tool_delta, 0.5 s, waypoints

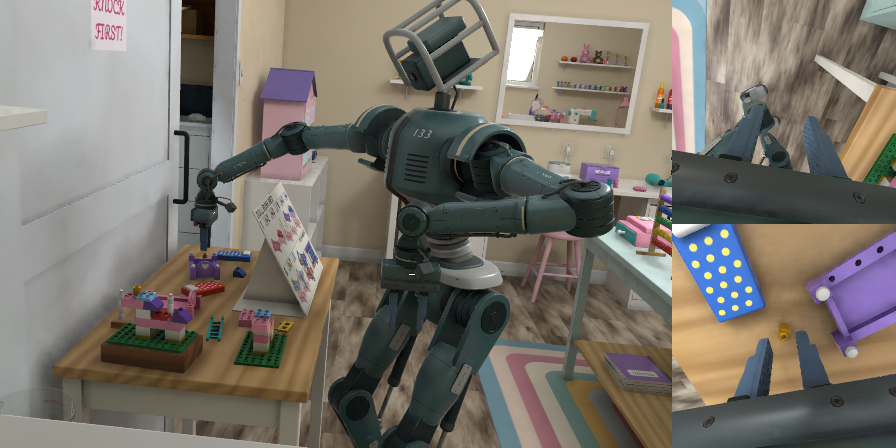R -363 589 1965, 0 100 0, -8 0 -100, 26. L 174 486 1196, 1 100 0, -100 1 6, 42. Base. Camera 638, 2 24 97, 100 -8 0

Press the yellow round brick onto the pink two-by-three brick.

R500501523500500501500 L500500500 B500500500
